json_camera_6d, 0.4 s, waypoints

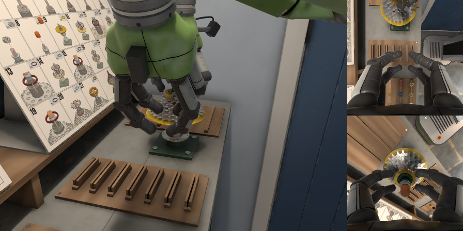R 6 -41 552, -2 91 40, 52 35 -78, 41, tips 18 -29 131, 18 28 131, -18 28 131, -18 -29 130. L -13 1 377, 9 66 74, 97 11 -22, 13, tips 19 15 147, 18 -14 147, -18 -14 147, -18 15 147. Base. Camera 300, 2 -91 -41
{"right": {"position": [0.006, -0.041, 0.552], "rotation": [0.852, -0.197, 0.484, 0.522, 0.353, -0.776], "gripper": 0.041, "thumb": [0.018, -0.029, 0.131], "index": [0.018, 0.028, 0.131], "middle": [-0.018, 0.028, 0.131], "ring": [-0.018, -0.029, 0.130]}, "left": {"position": [-0.013, 0.001, 0.377], "rotation": [0.229, -0.741, 0.632, 0.969, 0.113, -0.219], "gripper": 0.013, "thumb": [0.019, 0.015, 0.147], "index": [0.018, -0.014, 0.147], "middle": [-0.018, -0.014, 0.147], "ring": [-0.018, 0.015, 0.147]}, "base": [0.000, 0.000, 0.000]}

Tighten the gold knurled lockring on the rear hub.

{"right": {"position": [0.005, -0.040, 0.552], "rotation": [0.022, -0.405, 0.914, 1.000, 0.028, -0.012], "gripper": 0.041, "thumb": [0.018, -0.029, 0.131], "index": [0.018, 0.028, 0.130], "middle": [-0.018, 0.028, 0.131], "ring": [-0.018, -0.029, 0.130]}, "left": {"position": [-0.013, 0.001, 0.377], "rotation": [0.229, -0.740, 0.632, 0.969, 0.113, -0.219], "gripper": 0.013, "thumb": [0.019, 0.014, 0.147], "index": [0.018, -0.014, 0.146], "middle": [-0.018, -0.014, 0.147], "ring": [-0.018, 0.015, 0.146]}, "base": [0.000, 0.000, 0.000]}
